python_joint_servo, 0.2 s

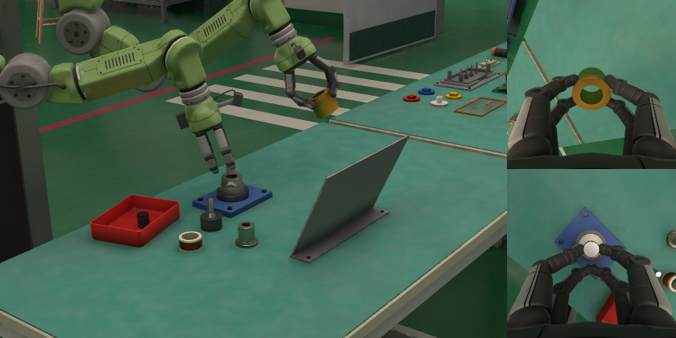R joints -43 0 64 40 33 -105 123, 481 178 89, 22 20 -95, 69 -73 0, 16, tips 18 -16 145, 18 17 145, -18 4 146, -18 -5 146. L joints 29 -4 51 79 140 118 160, 546 453 175, 44 23 -87, -56 -69 -47, 36, tips 19 26 145, 18 -26 146, -18 -26 146, -18 26 146. Torso joints 734. Base. Camera 1563 -1090 700, -58 74 -35, 79 61 -3
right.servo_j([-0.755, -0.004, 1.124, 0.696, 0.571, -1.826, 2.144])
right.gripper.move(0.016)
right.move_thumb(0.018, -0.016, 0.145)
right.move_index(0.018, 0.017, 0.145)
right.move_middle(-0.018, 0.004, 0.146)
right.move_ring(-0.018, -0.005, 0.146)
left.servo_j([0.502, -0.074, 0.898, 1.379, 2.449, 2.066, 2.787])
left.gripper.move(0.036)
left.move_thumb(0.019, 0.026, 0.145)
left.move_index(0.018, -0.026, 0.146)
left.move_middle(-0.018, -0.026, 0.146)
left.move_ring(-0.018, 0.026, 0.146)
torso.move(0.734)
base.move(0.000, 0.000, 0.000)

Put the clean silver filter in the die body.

right.servo_j([-0.755, -0.007, 1.120, 0.699, 0.571, -1.817, 2.139])
right.gripper.move(0.002)
right.move_thumb(0.018, 0.014, 0.127)
right.move_index(0.018, -0.026, 0.118)
right.move_middle(-0.018, -0.039, 0.110)
right.move_ring(-0.018, 0.037, 0.110)
left.servo_j([0.502, -0.077, 0.901, 1.381, 2.448, 2.069, 2.785])
left.gripper.move(0.021)
left.move_thumb(0.017, -0.006, 0.131)
left.move_index(0.027, 0.019, 0.121)
left.move_middle(-0.009, 0.019, 0.121)
left.move_ring(-0.009, -0.019, 0.121)
